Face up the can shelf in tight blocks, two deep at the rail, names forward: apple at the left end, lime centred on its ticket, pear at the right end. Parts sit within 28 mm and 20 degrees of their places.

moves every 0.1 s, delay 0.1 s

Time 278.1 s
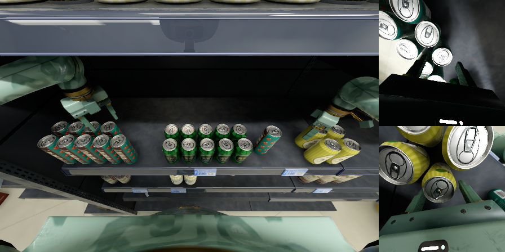C550 R628611340500600499429500430079e629555270 L419588329500600501569499572071e373539273 E500550

R454482525504521503500
R453482515505525503504
R453483501506527503500
R455484488506527503500
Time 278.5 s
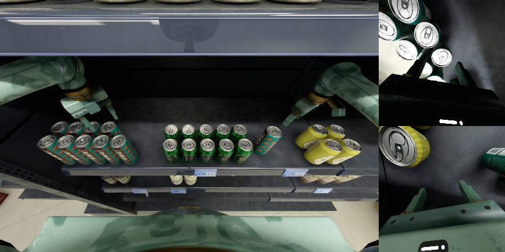C550 R608604349498600507409501458083e626554274 L419588329500600500569500572071e373539273 E500550

R458483476506526502500
R462483468506525502500
R465483463505522502500
R468483462503516501500
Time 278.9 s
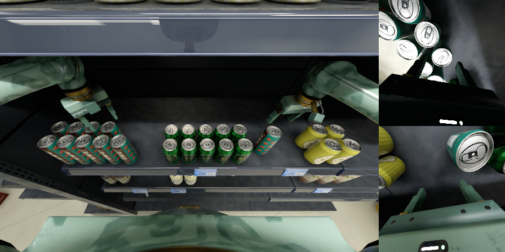C550 R588595336501598519400501499083e631550268 L419588329500600500569499572071e373539273 E500550

R475486467501509500500
R482491476500503500500
R491495487
hold
